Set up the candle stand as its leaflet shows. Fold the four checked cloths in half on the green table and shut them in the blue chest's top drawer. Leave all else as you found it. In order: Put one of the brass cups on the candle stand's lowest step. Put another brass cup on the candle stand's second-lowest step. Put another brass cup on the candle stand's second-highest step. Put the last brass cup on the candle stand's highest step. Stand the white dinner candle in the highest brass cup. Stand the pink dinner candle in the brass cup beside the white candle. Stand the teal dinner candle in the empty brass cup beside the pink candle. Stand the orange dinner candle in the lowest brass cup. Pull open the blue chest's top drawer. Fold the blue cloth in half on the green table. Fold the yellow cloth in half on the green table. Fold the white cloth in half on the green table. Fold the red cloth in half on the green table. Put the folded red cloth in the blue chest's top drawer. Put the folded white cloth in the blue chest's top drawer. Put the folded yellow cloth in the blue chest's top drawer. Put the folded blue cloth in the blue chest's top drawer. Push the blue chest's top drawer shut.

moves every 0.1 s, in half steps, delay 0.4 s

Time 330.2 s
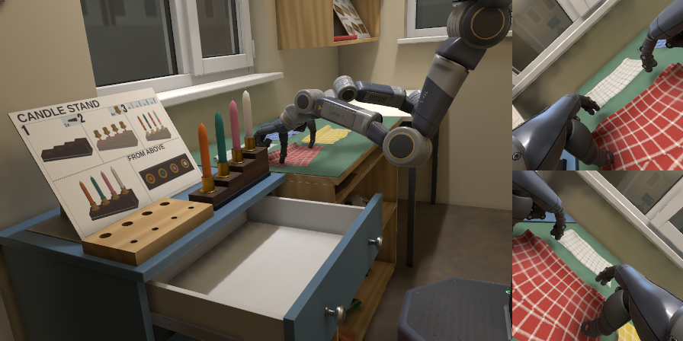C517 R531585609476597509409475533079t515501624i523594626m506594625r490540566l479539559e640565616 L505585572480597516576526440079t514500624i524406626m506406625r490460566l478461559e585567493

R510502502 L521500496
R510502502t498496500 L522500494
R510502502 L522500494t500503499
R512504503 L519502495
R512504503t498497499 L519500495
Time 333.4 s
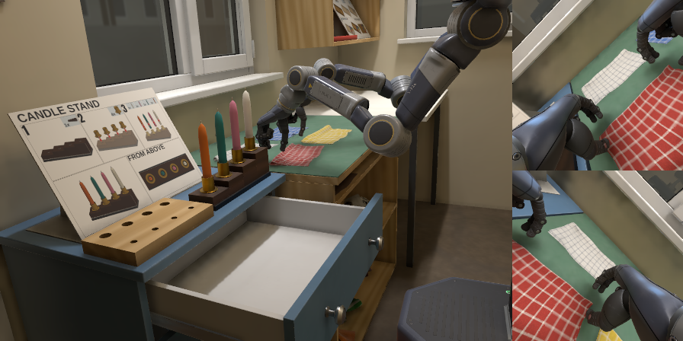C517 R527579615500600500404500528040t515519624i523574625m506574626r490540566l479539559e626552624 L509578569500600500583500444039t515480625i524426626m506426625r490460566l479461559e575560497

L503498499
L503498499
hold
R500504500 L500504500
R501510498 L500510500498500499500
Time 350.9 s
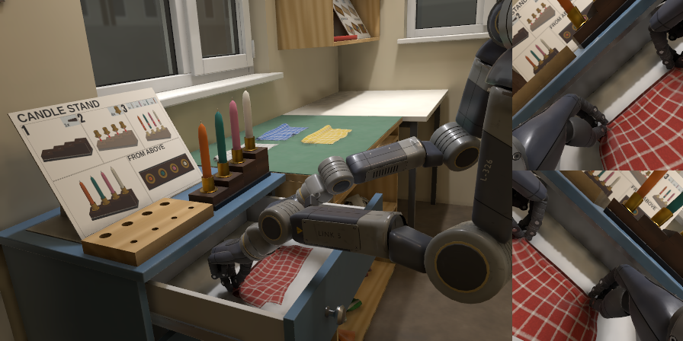C517 R502622492481598507408479533000t516540625i524551626m505547624r490543556l478542551e614569495 L478622448484598512577520440000t521457624i529448626m506455624r490457556l478458551e563572372

hold
Rt503529485i496485493m499489493 Lt498475487i491514494m499509494
Rt501512494i499500499m501503498r500499502l501499502 Lt496491495i494502498m500495499r500502502l501501502
R501500503500500500500t499488499i501517500m501518501r500498507l501498505 Lt495516501i498485500m501480502r500501505l501502506
Rt498475501i501521500m500529502r500498506 L499498497t496528502i500482500m501468503r500502509
Rt497471501i499518499m499526501l500499503 Lt496531501i499480499m500472501
Rt498477500i500512499m499514500r500500502l500500502 Lt498523500m500485500l500500502
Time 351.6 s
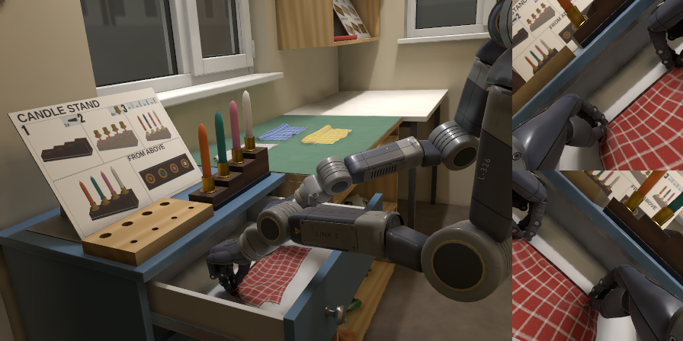C517 R502622492480598507408479533000t516541625i523551626m506547624r490543556l478542551e613569495 L477622449484598513577521440000t520456623i527447626m506455624r490457556l478458551e562572372

Rt498483500m500504500r500500502l500500502 Lt498516499m500496499r500500502l500500502
R503506499t498487500r500500502 Lt498512500
Rt498489500r500500502l500500502 Lm500501500l500500501
Ll500500501
Rt498491501r500499501 Lt497507501
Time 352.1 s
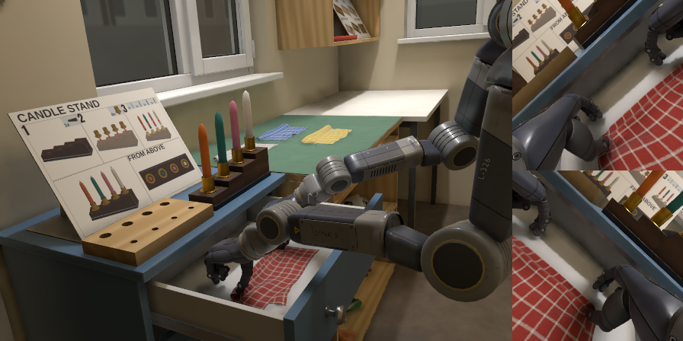C517 R501621493480598507408479533042t516520624i523575625m506578625r490541563l479540556e613569496 L477621448483598513577521440043t516481624i524424625m506422625r490460565l479460557e562572372

Rt498492501
R504506500t498493501 Lt496506501
L503506499t496505500
R504504500t497495501 L503504497t496505500
R504500500 L503500497t496504500
R505496498t497496501 L505494498
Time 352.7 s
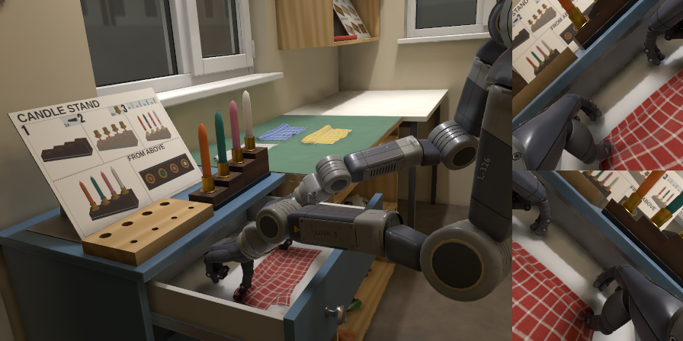C517 R501621493480598507408479533050t516514624i524578625m506578626r490540566l478540559e613568496 L477621449483598513577521440050t516487624i523422625m506422625r490460566l478460559e562572372

R505488498 L505486498t497502500
R506482496t498500500 L508480497t499499500
R510484491t501504499e507500503 L512484497t502496500
R514490489499500502500t502506499 L516490494502500501500t503495500
R516494489 L518494493
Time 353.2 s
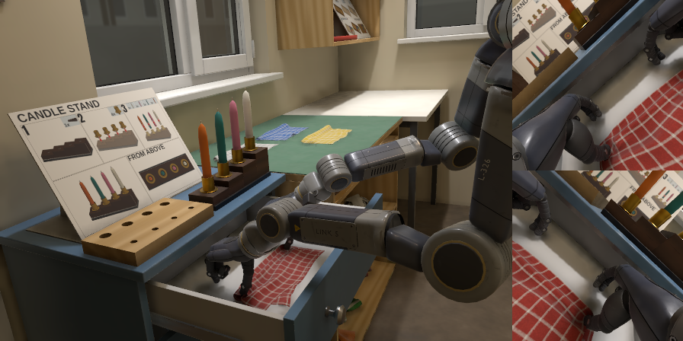C517 R502620493481598507408480533054t514510625i524578625m506578626r490540566l478540559e613569496 L477620448484598512577520440052t513490624i523422625m506422625r490460566l478460559e562572372

R518498488502500501500 L520498494t501498500
R517498486 L520500494501500503500
R516500488501500503500t500501500 L518498493
R513500490 L514498493
R509498495 L511500496
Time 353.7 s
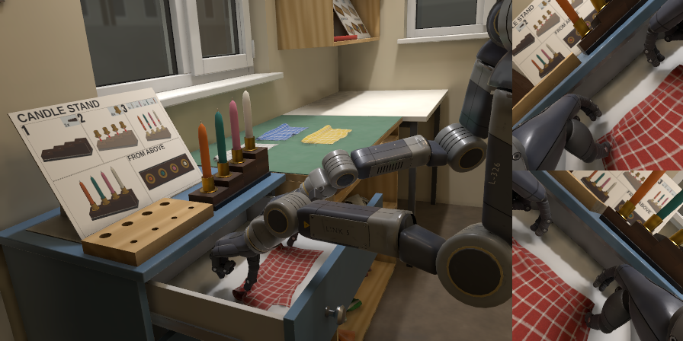C517 R505618491480598507408479534049t515514624i524578625m506578626r490540566l478540559e617570495 L480617447483598513577521440048t515485624i523422625m506422625r490460566l478460559e566573371

hold
R503500499
hold
hold
R504500495498500499500 L505500498499500497500
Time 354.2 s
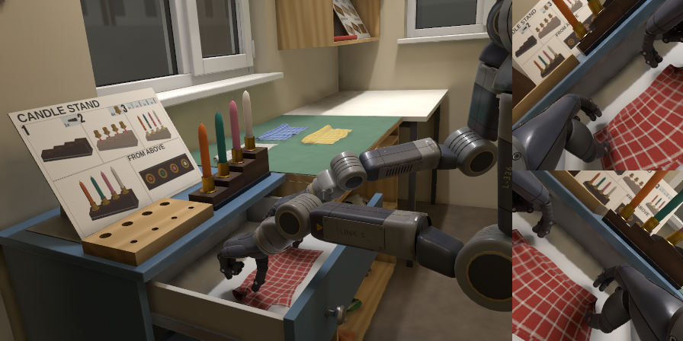C517 R508617488479597508408477533048t515515624i524578625m506578626r490540566l478540559e621572491 L485617446482597514577523440047t515485624i523422625m506422625r490460566l478460559e572575371

R507502490497500497500 L508502497
R511504485498500495500 L509504495497500497500
R512506483499500493500 L511506496494500493500
R513508480497500492500 L512506497494500493500
R512506481497500492500 L513506495494500493500
R512508481499500493500 L511510494496500494500
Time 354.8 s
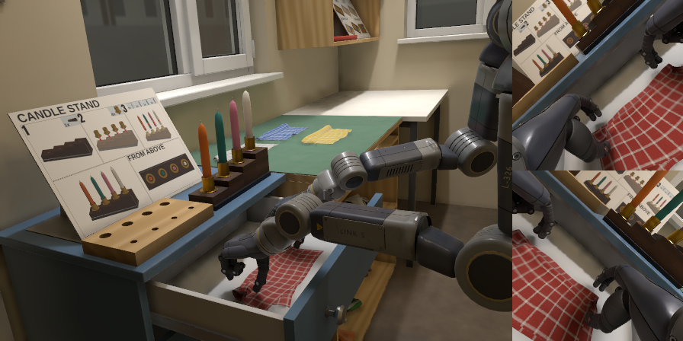C517 R509618487480598507408479534048t515516624i524578625m506578626r490540566l478540559e621572491 L485618445483598513577521440047t515485624i523422625m506422625r490460566l478460559e572575371

R511510485499500493500 L508512497497500497500
R506512492 L505512498
R502512496 L503510499
hold
R502506501t501500500
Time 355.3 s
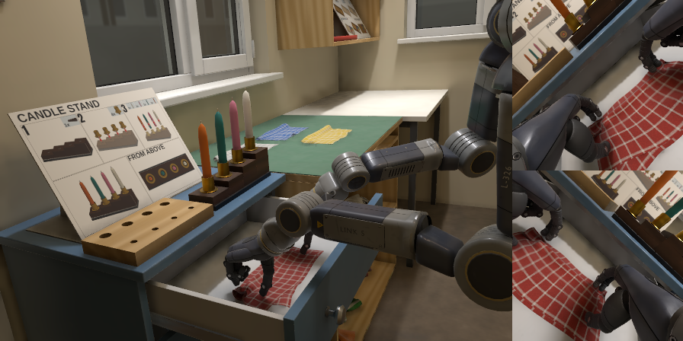C517 R512620482487599505407486534048t515516624i524578625m506578626r490540566l478540559e620572490 L488620444489599508578514439047t515485624i523422625m506422625r490460566l478460559e572575371

hold
Rt502500501
hold
R503504499
R503502497 L503502499
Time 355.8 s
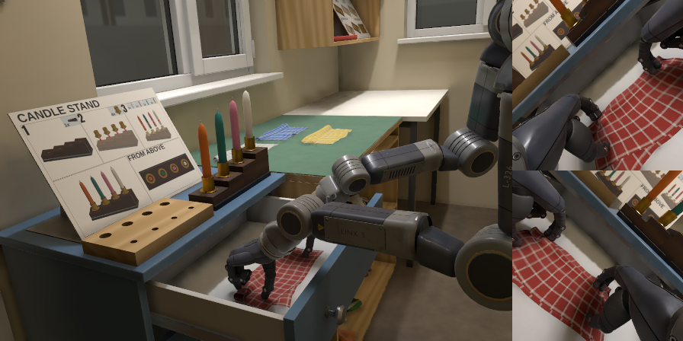C517 R513622481489599504407488534047t514516624i524578625m506578626r490540566l478540559e620572490 L489622444490599508578513439047t515484624i523422625m506422625r490460566l478460559e572575371

R504502500t502500500 L504502500
L506502501
R507502503t502499500 L513502501
R509502504 L517502501t501501501
R510502507t500498500 L519500502
R509502508 L519500502
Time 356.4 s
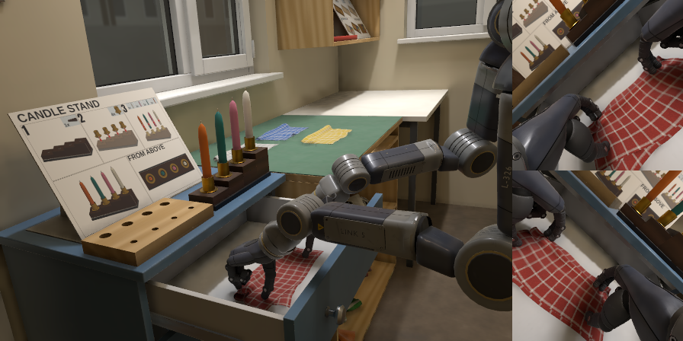C517 R513622481489599504407488534047t515517625i524578625m506578626r490540566l478540559e620572490 L489622444490599508578512439047t514484624i523422625m506422625r490460566l478460559e572575371

R509502508t499497500 L518502504t501502500
R510502507t498497500 L518502504
R510502507 L518502504
R508502506t498498500 L518502504
R509502508t498498500 L519502502t502502500
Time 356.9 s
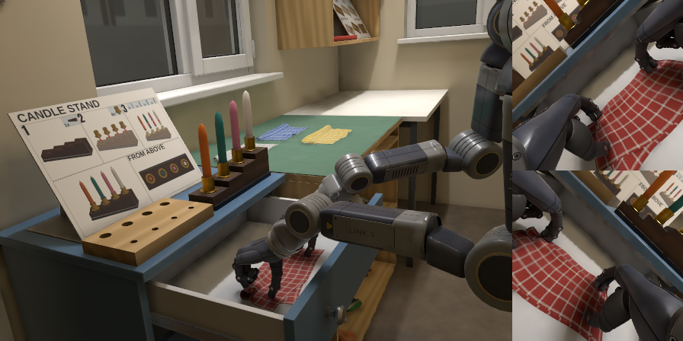C517 R515622482489599504407488534047t517517624i524578625m506578626r490540566l478540559e622573489 L493622444490599508578513439046t515483625i523422625m506422625r490460566l478460559e575575371

R510502507t498498500e509500500 L517502501
R507502505 L513502501t502503500
R505502504t498498500 L508502501
Rt498499500 L505502502
hold
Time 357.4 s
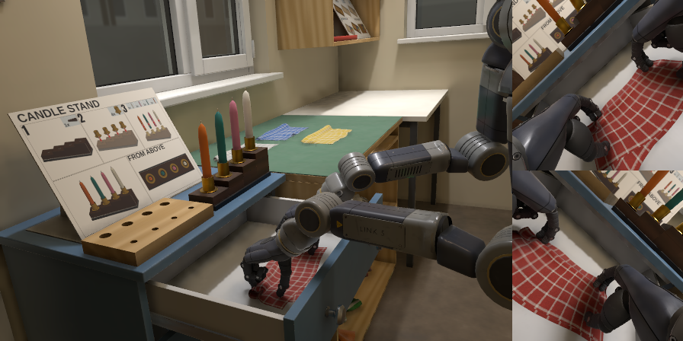C517 R517622484489599504407488534048t516516624i524578625m506578626r490540566l478540559e625573487 L497622445490599508578513439047t515484624i523422625m506422625r490460566l478460559e579576371

hold
Lt501501500
L503500499t501506500i500496500m500495500
R502498501 L503494499t501517500i500487500m500487500
R502494501t500500501 L500486500500500500500t500527498i500480500m500479500
R502488501 L498476499t500525497i500478499m500477500
R503482499t501501500 L497470497t499513498
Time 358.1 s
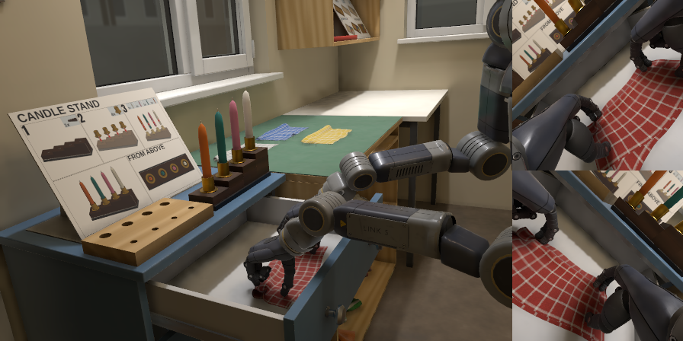C517 R518622485489599504407488534048t514515624i524578625m506578626r490540566l478540559e626573487 L499622445490599508578512439048t515485624i523422625m506422625r490460566l478460559e580576371

R501480498 L496476494502494501500t499502500
R502482501 L494488493501490503500
R503486503 L493496495501488503500
R506488507499502497500 L490496493501486503500
R509494510498502495500 L489498491501486503500
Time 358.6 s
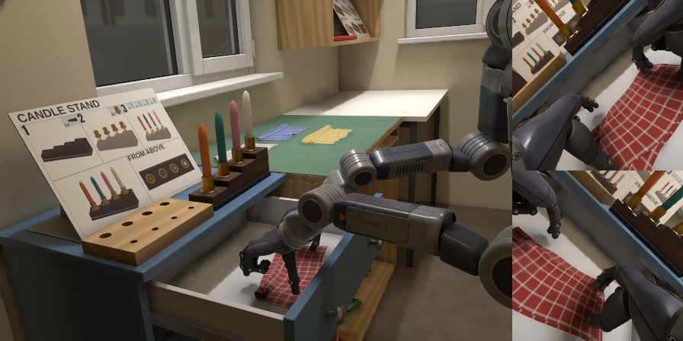C517 R518620485489599504407488534048t514515625i524578625m506578626r490540566l478540559e626573487 L498618445490599507578512439096t516515622i524395624m506395625r490460566l478460559e580576371

R510498513498502495500 L491498490501486503500
R511502514498502495500 L491498492501488503500
R512502512498502495500 L491498492501488503500
R511502514498504495500 L491498492501486503500
R511502514498504495500 L491500492501486503500
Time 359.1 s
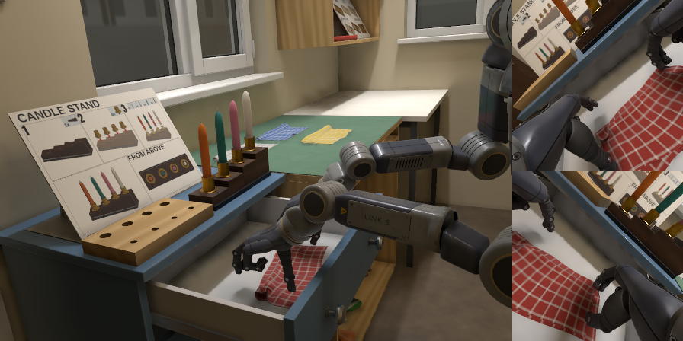C517 R519616486491599504407490535048t515516624i524578625m506578626r490540566l478540559e626573487 L496616443487599507585515449096t515513623i524394624m506394625r490460566l478460559e580576371

R510502513498502495500 L491498492501486503500
R510502511498502495500 L491498490501488503500
R509506510 L491498492501488503500
R508510508499502497500 L492502492501486503500
R505514502 L494508493502488501500
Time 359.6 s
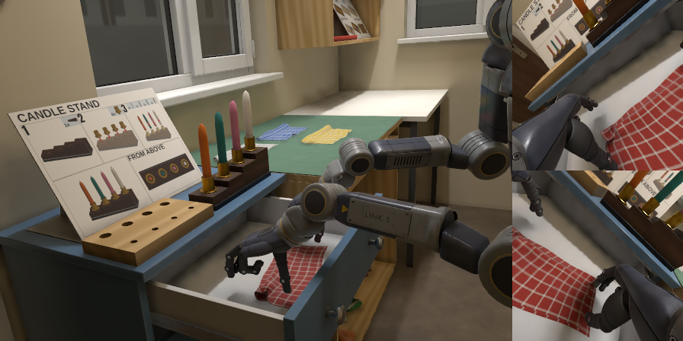C517 R521617490495600502407495537048t515516624i524578625m506578626r490540566l478540559e627573488 L493616441485599507590517459096t515513623i524394624m506394625r490460566l478460559e580576372

R503516499 L496516494500494500500
R501512498 L497518497
R500508500 L499516497500498500500
R502508501 L501512498
R503508499 L502506501
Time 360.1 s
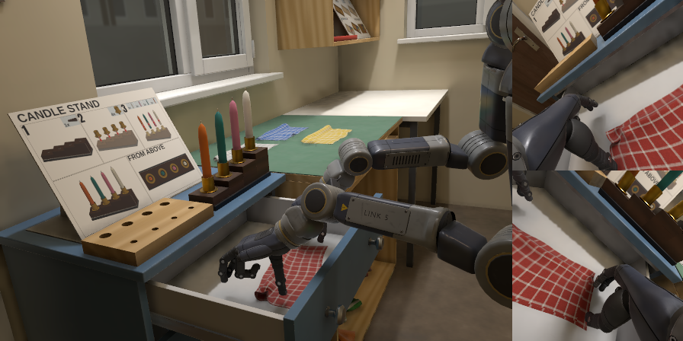C517 R524620493499600500408499539048t515516624i524578625m506578626r490540566l478540559e627573488 L490616439482598506594519472096t515513623i524394624m506394625r490460566l478460559e579575372

R503506499 L502506501
R500504500 L503506499
R500504500
L501504498
Rt501501500
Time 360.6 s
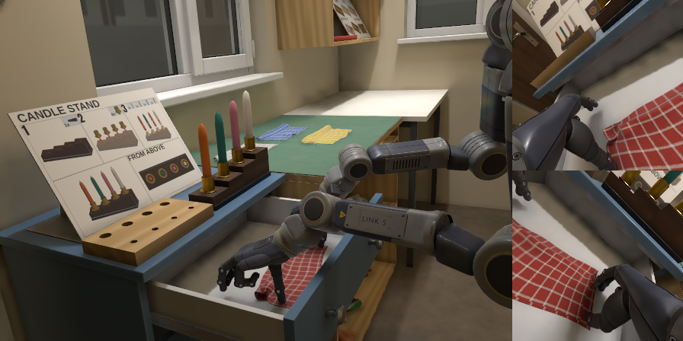C517 R524622493499600500408499539048t515516624i524578625m506578626r490540566l478540559e627573487 L489620438482598505594519473096t515513623i524394624m506394625r490460566l478460559e579575372

hold
Lt500499500
hold
L503502499499500497500
hold
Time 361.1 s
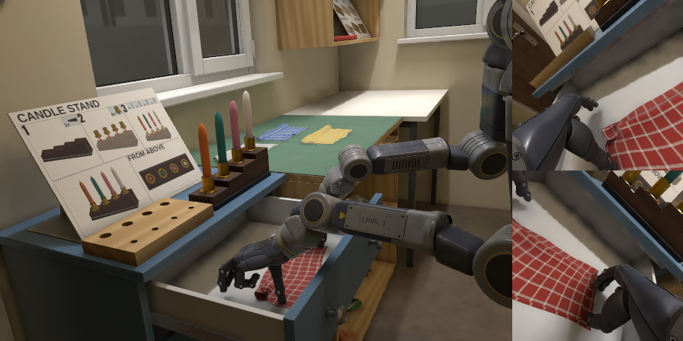C517 R524623493499600500408499539048t514515624i524578625m506578626r490540566l478540559e627573488 L489621438482598505594519473096t515513623i524394624m506394625r490460566l478460559e579575372

Rt501502500 L505502498
R503504499 L510500498
L514500497
Rt502502500 L515500496
L515500496
